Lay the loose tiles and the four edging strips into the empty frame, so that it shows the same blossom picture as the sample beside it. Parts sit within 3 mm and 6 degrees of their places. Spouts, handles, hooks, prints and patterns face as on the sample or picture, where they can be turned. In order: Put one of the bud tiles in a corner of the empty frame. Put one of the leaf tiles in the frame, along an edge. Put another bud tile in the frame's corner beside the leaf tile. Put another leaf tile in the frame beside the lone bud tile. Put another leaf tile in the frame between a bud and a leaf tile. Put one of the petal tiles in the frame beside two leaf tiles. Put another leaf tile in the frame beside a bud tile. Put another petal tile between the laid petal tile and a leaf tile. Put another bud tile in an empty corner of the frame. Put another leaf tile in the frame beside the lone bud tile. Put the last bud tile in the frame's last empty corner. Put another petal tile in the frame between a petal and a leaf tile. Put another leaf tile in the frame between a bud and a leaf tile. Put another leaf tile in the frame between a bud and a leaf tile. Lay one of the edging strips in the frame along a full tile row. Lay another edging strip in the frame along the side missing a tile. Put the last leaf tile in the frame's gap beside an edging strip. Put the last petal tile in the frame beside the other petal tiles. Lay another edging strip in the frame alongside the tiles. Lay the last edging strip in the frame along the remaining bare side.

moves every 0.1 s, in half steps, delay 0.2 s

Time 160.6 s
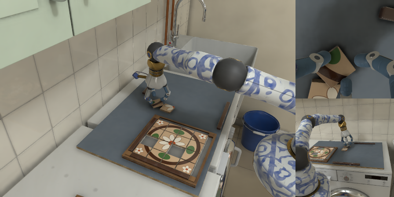C533 R514650483504598521570483569039t500470646i520512644m475517646e560580405

R500490500
R500484500
R500478500500498500500
R500472493501488502500
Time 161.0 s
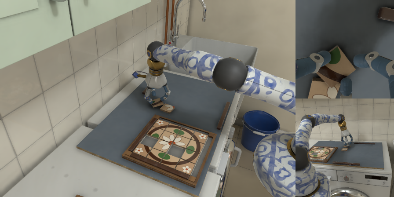C533 R514649483504598521570483569039t500470646i520511644m476517646e560579405

R500468484501474502500
R499472472501456502500e509466464
R500478465501442502500
R498486459501434502500
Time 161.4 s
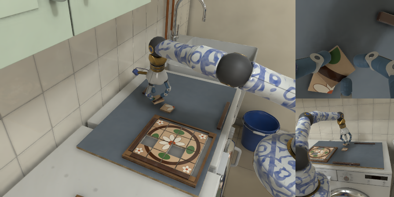C533 R513643481500598522561483578039t500469646i520511644m476517646e562575403

R499494456499430503500
R499498456499428503500
R499498456499428503500
R500498458499428503500e525460499
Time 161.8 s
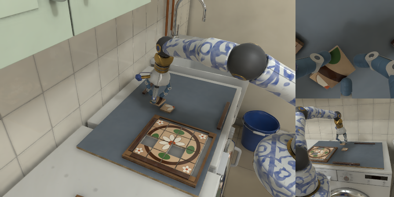C533 R513641472487597518517484597039t500469646i520511644m476517646e566565395

R498498459497428502500
R497498457497428502500
R498498459497428502500
R498500459497428502500
